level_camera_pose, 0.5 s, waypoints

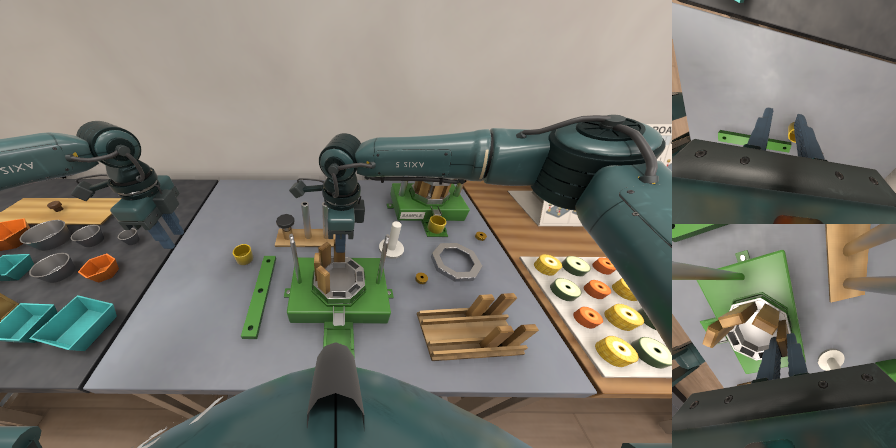R 10 396 360, 0 100 0, 1 0 100, 11. L -355 375 363, 0 100 0, 1 0 100, 31. Base. Head 0 43. Camera 526, 0 68 73, 100 0 0
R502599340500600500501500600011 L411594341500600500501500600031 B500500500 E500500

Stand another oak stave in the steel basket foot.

R502599340500600500501500600024
